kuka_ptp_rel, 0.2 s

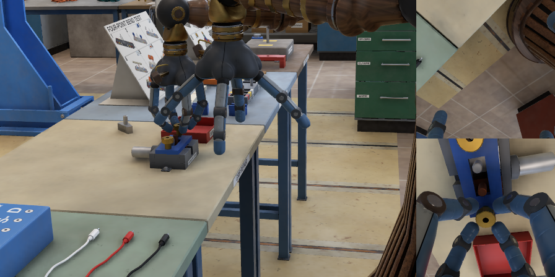R joints 23 14 -56 87 12 -95 89, 566 -33 881, 0 0 -100, 57 -82 0, 33, tips 0 -27 179, 27 0 179, 0 26 179, -27 0 179. L joints -69 -43 47 129 30 -96 123, 365 307 971, 0 0 -100, 0 -100 0, 195, tips 0 110 179, 146 0 157, 0 -110 179, -146 0 157. Torso joints 618. Base. Camera 107 1605 1352, 22 -93 -29, -98 -22 -4

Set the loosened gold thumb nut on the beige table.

R: PTP_REL {A1 -0.03, A2 -0.03, A3 -0.05, A4 0.09, A5 -0.07, A6 -0.09, A7 0.29}
R: GRIP(33.6)
